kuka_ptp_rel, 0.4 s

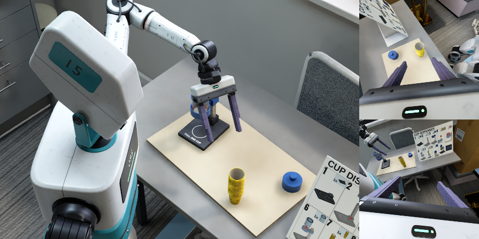R joints -15 52 76 143 -54 101 16, 254 -276 362, 49 61 -63, 57 -77 -31, 128. L joints 39 106 -42 128 -60 53 -40, 366 303 232, 30 -47 -83, -85 -53 0, 86. Torso joints 381. Base. Camera 427 -928 1590, -11 68 -73, 99 14 -2

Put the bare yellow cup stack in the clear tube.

R: PTP_REL {A1 -0.02, A2 -0.21, A3 0.05, A4 0.03, A5 -0.02, A6 0.12, A7 -0.12}
L: PTP_REL {A1 -0.82, A2 -24.63, A3 6.55, A4 -3.70, A5 -18.23, A6 13.82, A7 11.47}
